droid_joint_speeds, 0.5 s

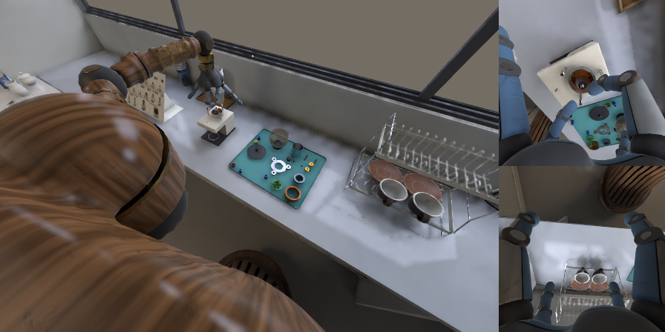R joints 102 97 -63 135 115 -104 -15, 365 -469 1303, 0 0 -100, 61 79 0, 195, tips 0 -110 179, 109 0 179, 0 109 179, -109 0 179. L joints 76 89 -90 81 89 -90 -152, 649 667 1098, 0 0 -100, 92 39 0, 34, tips 0 27 163, 145 0 158, 0 -26 163, -146 0 158. Torso joints 419. Base. Camera 93 42 1652, 47 33 -82, 57 -82 0

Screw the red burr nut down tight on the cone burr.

[0.00, 0.00, 0.00, 0.00, 0.00, 0.00, 0.00, 0.00, 0.000, 0.000, 0.000, 0.000, 0.000, 0.000, 0.000, 0.000, 0.000, 0.000, 0.000, 0.000, 0.00, 0.00, 0.00, 0.00, 0.00, 0.00, 0.00, 0.02, 0.000, 0.161, 0.034, -0.072, 0.000, 0.041, 0.000, -0.168, 0.033, 0.071, 0.000, 0.042, 0.000, 0.000, 0.000, 0.000]
